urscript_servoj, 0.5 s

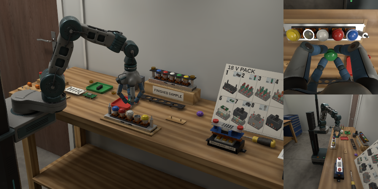R joints 78 -34 14 106 0 60 -88, 363 -412 111, 0 0 -100, 71 70 0, 30, tips 0 -24 157, 24 0 157, 0 25 158, -25 0 157. Torso joints 588. Base. Camera -1007 -1400 875, 76 51 -40, 56 -83 0
servoj([1.3540, -0.5975, 0.2516, 1.8439, -0.0063, 1.0470, -1.5311])
rq_move(207)
set_thumb([0.000, -0.024, 0.157])
set_index([0.024, 0.000, 0.157])
set_middle([0.000, 0.025, 0.158])
set_ring([-0.025, 0.000, 0.157])
set_torso([0.588])
set_base([0.000, 0.000, 0.0000])

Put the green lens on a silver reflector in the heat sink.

servoj([1.4331, -0.5104, 0.3695, 1.7461, 0.0016, 1.0232, -1.7021])
rq_move(231)
set_thumb([0.000, -0.016, 0.154])
set_index([0.011, 0.000, 0.151])
set_middle([-0.001, 0.009, 0.150])
set_ring([-0.011, 0.000, 0.151])
set_base([0.000, 0.000, 0.0003])
